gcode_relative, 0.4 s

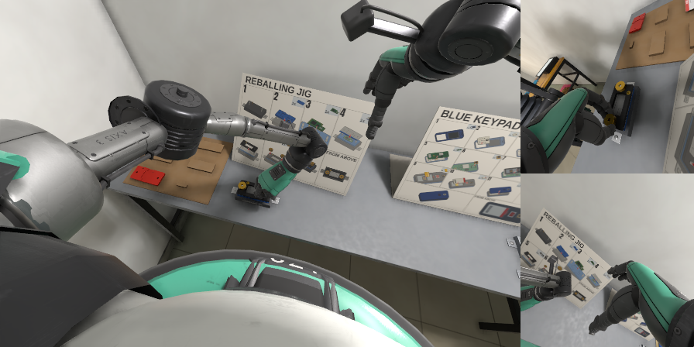R 419 -101 391, 0 0 -100, 100 0 0, 96, tips 15 -12 123, 21 106 124, 4 106 125, -13 107 122, -28 104 102. L 381 73 56, 0 2 -100, 67 -74 -2, 16, tips 14 -32 124, 24 -63 125, 7 -63 125, -11 -43 56, -22 -42 51. Base. Camera 67 16 665, 51 13 -85, 25 -97 0

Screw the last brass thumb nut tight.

T2 G91 G1 X0.0 Y0.0 Z0.0 A0.0 B-0.1 C5.8 S15.6
T2 M100 (thumb) -3.8 22.3 8.1
T2 M100 (index) 1.9 -12.8 3.9
T2 M100 (middle) 0.6 -11.7 4.5
